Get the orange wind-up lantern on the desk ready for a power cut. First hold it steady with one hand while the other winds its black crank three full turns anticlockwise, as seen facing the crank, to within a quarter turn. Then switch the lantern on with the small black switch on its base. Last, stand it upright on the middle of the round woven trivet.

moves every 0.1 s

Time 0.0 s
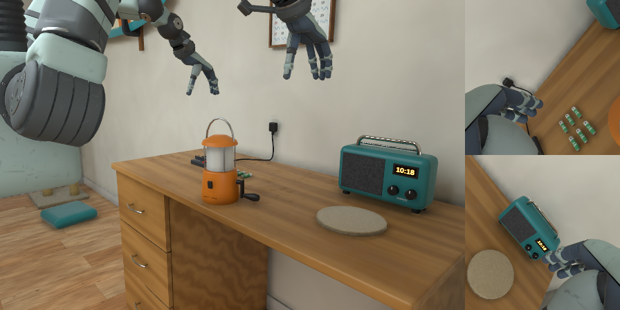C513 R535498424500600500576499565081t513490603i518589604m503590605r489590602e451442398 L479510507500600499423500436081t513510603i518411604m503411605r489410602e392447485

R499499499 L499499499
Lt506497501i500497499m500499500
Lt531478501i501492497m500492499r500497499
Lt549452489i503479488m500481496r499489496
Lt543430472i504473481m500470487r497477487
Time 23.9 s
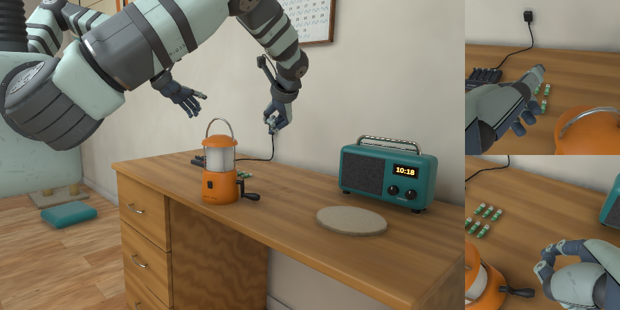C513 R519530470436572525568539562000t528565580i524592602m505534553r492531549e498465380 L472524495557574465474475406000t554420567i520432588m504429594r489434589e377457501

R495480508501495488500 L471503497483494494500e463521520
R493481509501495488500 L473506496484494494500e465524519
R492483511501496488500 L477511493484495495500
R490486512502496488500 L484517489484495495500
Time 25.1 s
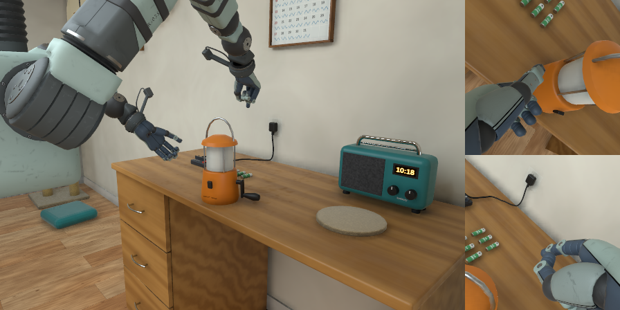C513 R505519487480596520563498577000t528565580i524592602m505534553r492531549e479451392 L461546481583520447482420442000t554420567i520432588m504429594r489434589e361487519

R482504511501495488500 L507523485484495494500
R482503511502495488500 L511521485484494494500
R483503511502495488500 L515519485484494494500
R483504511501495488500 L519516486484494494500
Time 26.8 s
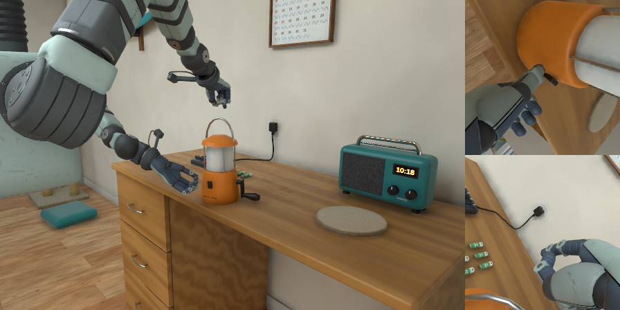C513 R491523498512597522546475585000t528565580i524592602m505534553r492531549e463449404 L476560471591482463474405483000t554420567i520432588m504429594r489434589e380511522

hold
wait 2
R500499499 Li500499501
Lt499498499i500489506m500494503r500498501
Lt497496498i501469506m500477507r499487506
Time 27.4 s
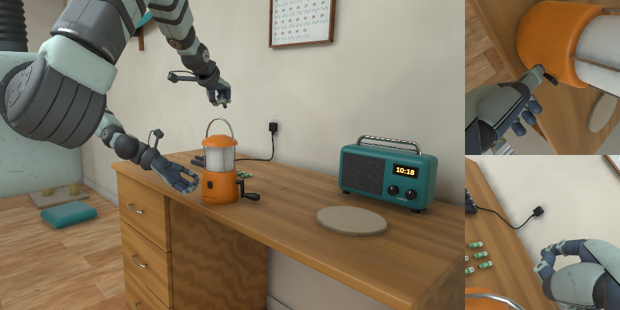C513 R491523498512597522546475585000t528565580i524592602m505534553r492531549e463448404 L475560471591482463474405483000t554419566i520426592m504426596r489433590e380511522

Lt495495497i502455496m500457502r498466506
Lt494495496i502462490m500455493r497452495
Lt494496497i501480490r497460488
Li501493494m500485490
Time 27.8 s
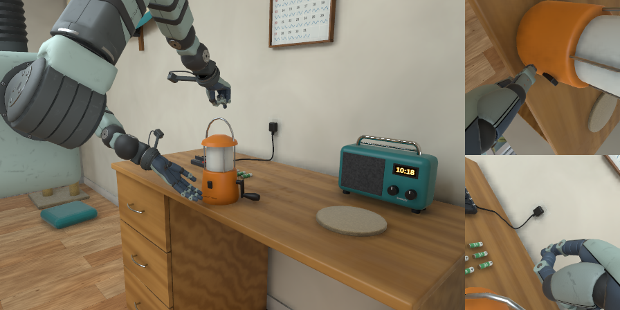C513 R491523498512597522546475585000t528565580i524592602m505534553r492531549e463449404 L475560471591482463474405483020t548413563i522384585m504378592r486383587e380511522

Lt498499501i501498498r499493494
Lt500503504i501504504m500512508r500503502
Lt498509510i501513511m500558515r502532517
Lt492515514i502518514m501588487r505574506
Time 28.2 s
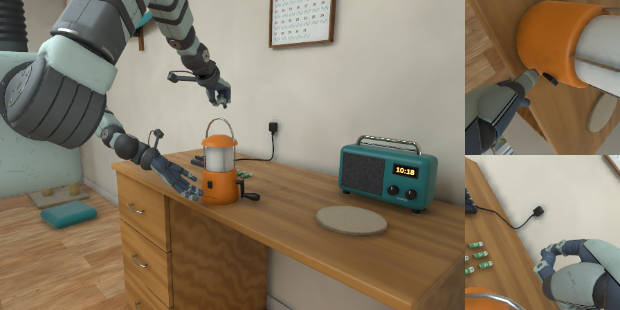C513 R491523498512597522546475585000t528565580i524592602m505534553r492531549e463449404 L475560471591482463474405483005t545418569i523390591m504410605r487398596e380511522

Lt483518512i501520513m501574457r506582469
Lt484513507i501513508r504556452
Lt489507504i500508504
Lt496503501
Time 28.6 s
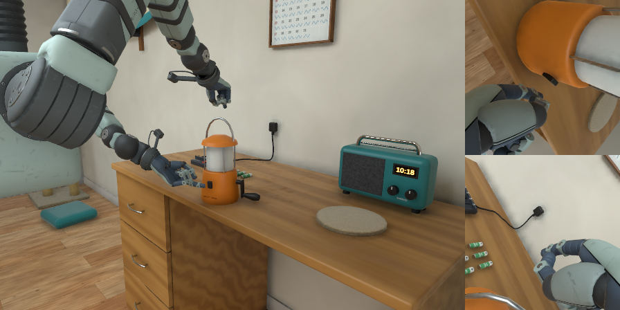C513 R491523498512597522546475585000t528565580i524592602m505534553r492531549e463449404 L475560471591482463474405483000t529433579i524406601m505467559r492469556e380511522

Lt499502501m500500495r500500495
Rt500501500i500501499 Lm500499495r500499496
Rt506504499i500507496m500498510r500499503 Lt500501500
Rt514510496i499514492m500510537r499500523
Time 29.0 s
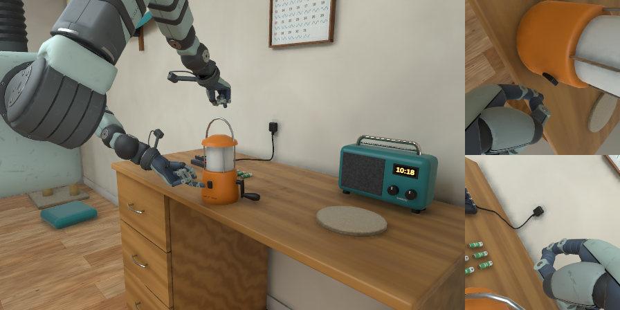C513 R491523498512597522546475585000t531567580i524596600m505532559r492530551e463449404 L475560471591482463474405483000t528434580i524407602m505466554r492469550e380511522

Rt517515490i499522485m499551552r497529549
Rt514518484i498518487m499592526r494577539
Rt507514485m499582501r494587512
Rt501509490i499507494r496561489
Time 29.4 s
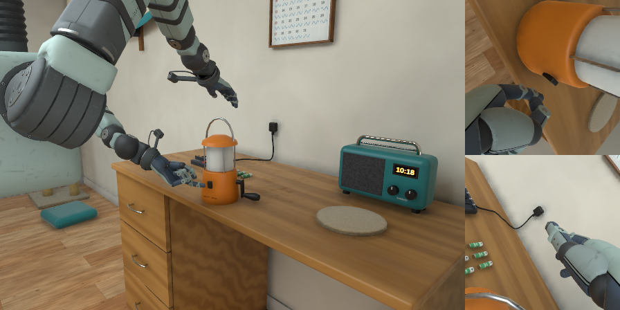C513 R491523498512597522546475585019t548586564i522616586m504617597r486605595e463449404 L475560471591482463474405483000t528434579i524407602m505466553r492468550e380511522

Rt500502496i500503497r499520490
Rt502499500i499491505m500498501r500503497
Rt504496502i498470511m500478509r501489506
Rt505495504i498456505m501459507r502470507
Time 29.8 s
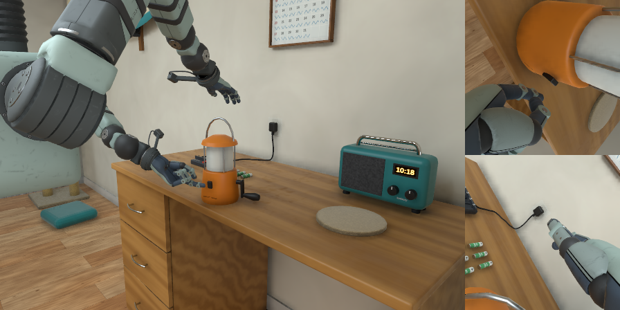C513 R491523498512597522546475585013t549586563i521607592m503616596r486612590e463449404 L475560471591482463474405483000t528434579i524407602m505466553r492468550e380511522

Rt505495503i498462497m501456498r503460502
Ri499479495m500471494r502466496
Rt502498501i500493497r501480493
Rt501499501i500497498m500496498
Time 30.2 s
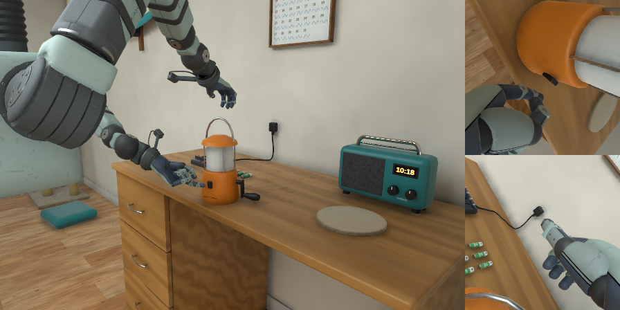C513 R491523498512597522546475585000t554581566i519569590m504573595r489569591e463449404 L475560471591482463474405483000t528434579i524407602m505466553r492468550e380511522

hold
R499504499i499492496m500492496r501492496
R499514499i499489494m500487493r501488493
R499524499i500489494r501489493
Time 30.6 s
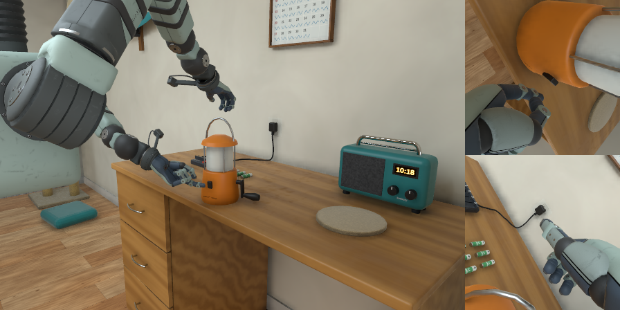C513 R491527498512597522546475585000t554580567i519560584m504562589r489558584e463449405 L475560471591482463474405483000t528434579i524407602m505466553r492468550e380511522

R498529498501501500500i500490493m500490492r500490492
R498528497i500492492m500491491r500491492
R498523496i500493492m500492491r500492491
R497518495i500494492m500493491r500494491
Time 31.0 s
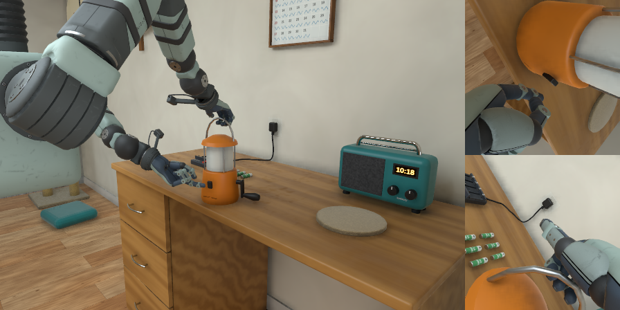C513 R490537497512597523547474584000t554580567i519551576m504552580r489548576e465454410 L476560471591482463474405483000t528434579i524407602m505466553r492468550e380511522

R498512496i500495491m500494491r500495491
R499506497i500495491m500494490r500495491
R499502497i500495491m500494490r500495490
Ri500495491m500494490r500495490
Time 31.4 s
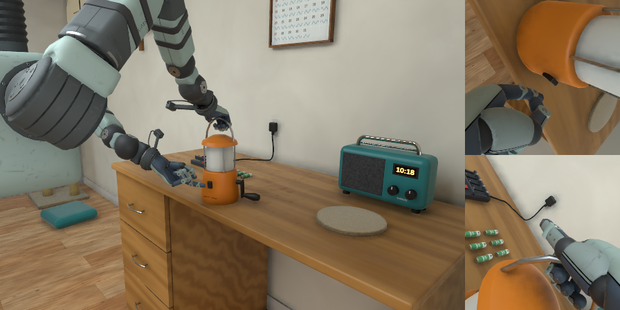C513 R490541497512597523547474584000t554580567i519544565m504545568r490542564e466455411 L475560471591482463474405483000t528434579i524407602m505466553r492468550e380511522

Ri500497494m500497494r500497494
Ri500500501m500500501r500500501
R500500499t498501500i500501500m500501500r500501500
R500503499t497501500i500500499m500500499r500500499
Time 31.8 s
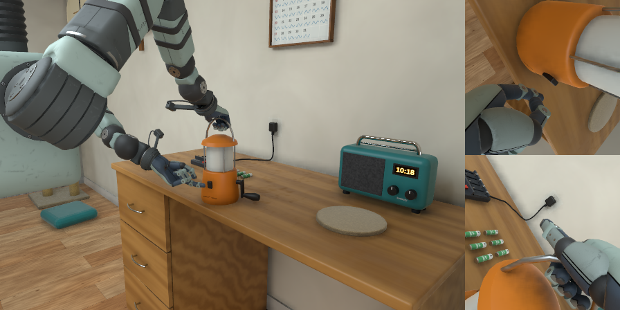C513 R490541497513597523547474584000t554581567i519542561m504543564r490540559e466455411 L475560471591482463474405483000t528434579i524407602m505466553r492468550e380511522

R500505499t497502500i500500499m500500499r500500499
R500507499t497501500i500500499m500500498r500500499
R500508498t497501499i500500499r500500499
R500509498t499500500i500500498m500500498r500500498
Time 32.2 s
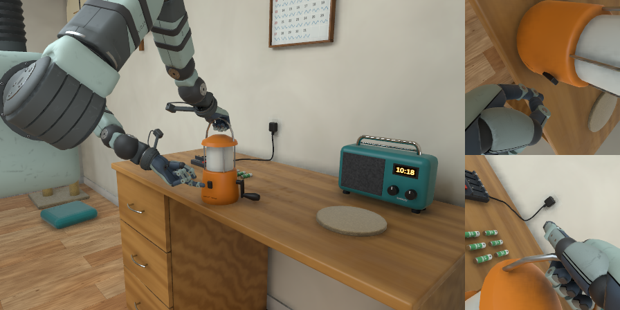C513 R490542497513596524547473584000t550582566i519542559m504543561r490540558e466456412 L475560471591482463474405483000t528434579i524407602m505466553r492468550e380511522

R500510498t497501499i500500498m500500498
R500511498t497501499i500500498m500500498r500500498
R499512497i500500498m500500498
R499512497t498501499i500500498m500500498r500500498
Rt498501500i500500498m500500498
Rm500500498r500500498
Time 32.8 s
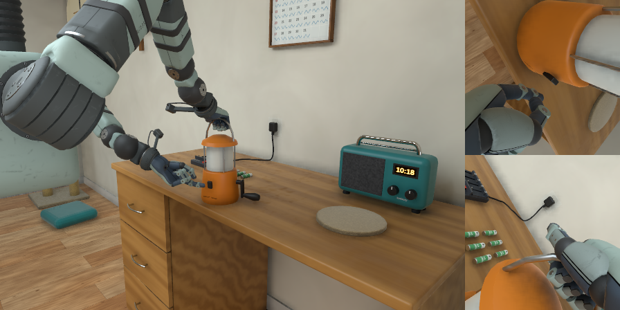C513 R490542497514596524547472584000t546584565i519542555m504543558r490540554e466456412 L475560471591482463474405483000t528434579i524407602m505466553r492468550e380511522

Ri500500498m500500498
Rm500500498r500500498
Ri500500498m500500498
Rm500500498 L501499500
Ri500500498m500500498r500500498 L503499502
L505499503
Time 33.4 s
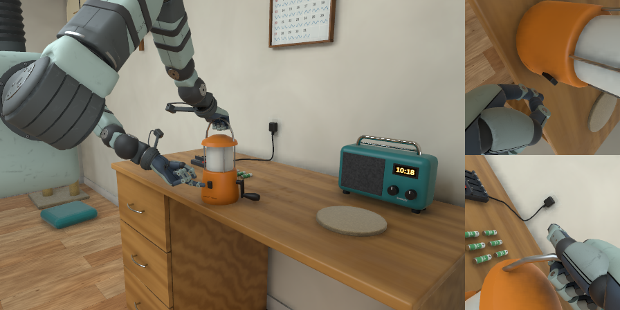C513 R490542497514596524547472584000t545584565i519542553m504542555r490540552e466456412 L476560471591482463474405483000t528434579i524407602m505466553r492468550e380510522

Rm500500498 L506499503
Ri500500498r500500499 L506498503
Rm500500498r500500499 L505499503
L504500503
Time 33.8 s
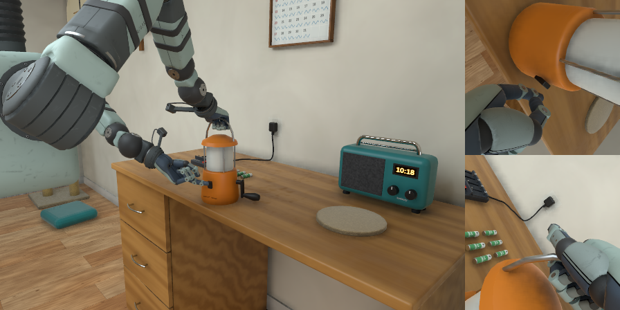C513 R490542497514596524547472584000t545584565i519541551m504542554r490539551e466456412 L478559472591482463474405483000t528434579i524407602m505466553r492468550e381509522

Ri500500498m500500498r500500498 L503500504
L503500504
Rm500500498 L503500505
Ri501500498r500500498 L503499505
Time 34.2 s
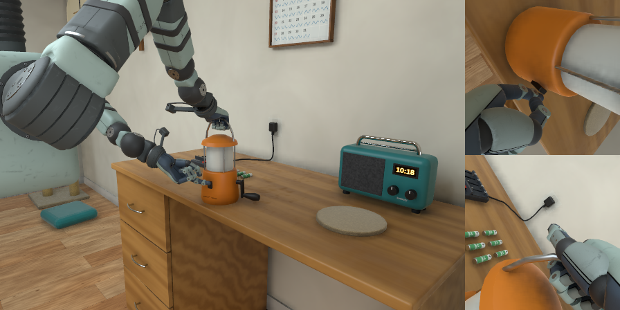C513 R490542497514596524547472584000t545584565i519540550m504541552r490539549e466456412 L479559474591482463474405483000t528434579i524407602m505466553r492468550e381509522

Rm500500498 L503498505
L503498505i502500500
Ri500501498m500500498r500500498 L504498506
L505498507i503500500
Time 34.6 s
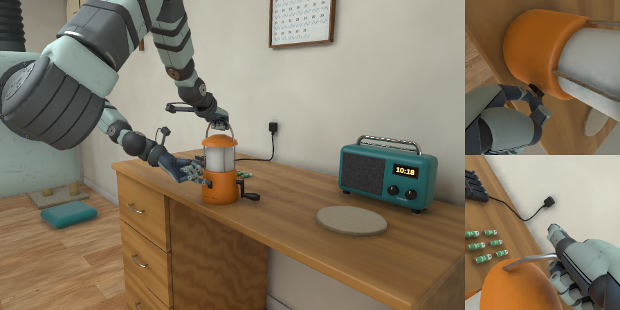C513 R490542497514596524547472584000t545584565i520540549m504540551r490538548e466456412 L479559475591482462474405484000t528434579i521407602m505466553r492468550e381508522

Ri500501498m500501498 L505497508i504500500
Rm500501498 L505497508
Rr500500498 L505497508i507500500
R499512497i500501498 L503497505i509500500
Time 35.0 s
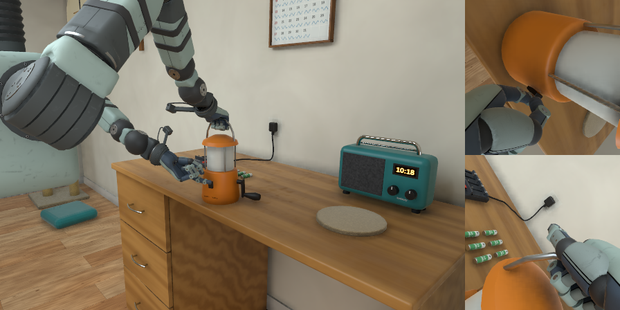C513 R490542497514596524547473584000t545584565i519539548m504540550r490538547e466456412 L480559477591482462475404485000t528434579i517408602m505466553r492468550e380507522

Rm500501498 L501497501i510500500e497504501
L500498499i510500500
Rr500501498 L500499498i509499500
Rm500501498 L499499497i509499499
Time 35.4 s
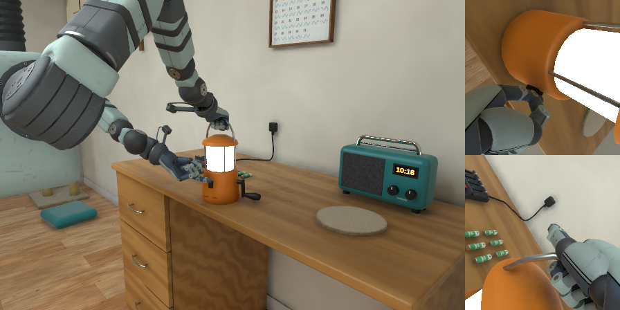C513 R490542497513596524547473584000t545584565i519539547m504539549r490537546e466456413 L480558476591482463474405484000t528434579i523409602m505466553r492468550e380508522

L499499496i509499499
L498500495
Rm500501498 L498500493i502499499
L497500493i497500500
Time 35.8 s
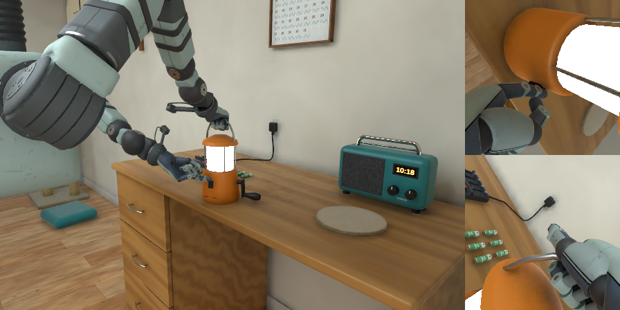C513 R490542497513596524547473584000t545584565i519539547m504539548r490537545e466456412 L479558474591482463474405483000t528434579i531408602m505466553r492468550e380509522

L498500494i495500500
Rm500501498 L498500495i495500501
L498500494i496500500
L497500494
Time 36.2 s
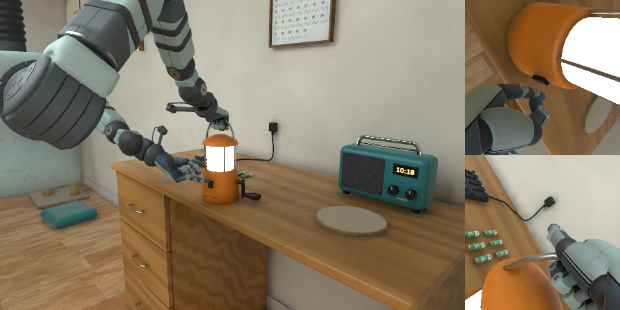C513 R490542497513596524547473584000t545584565i519539547m504538547r490537545e466456412 L478558472591482463474405483000t528434579i526408602m505466553r492468550e380509522

Rm500501498 L498500495
hold
hold
Rm500501498
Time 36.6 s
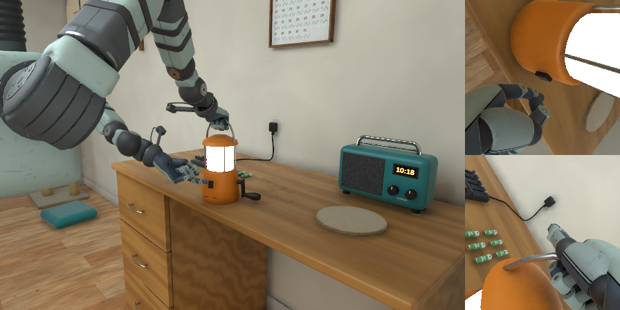C513 R490542497513596524547473584000t545584565i519539547m504538546r490537545e466456412 L477558471591482463474405483000t528434579i525408602m505466553r492468550e380509522

hold
hold
L501500499
L502501499
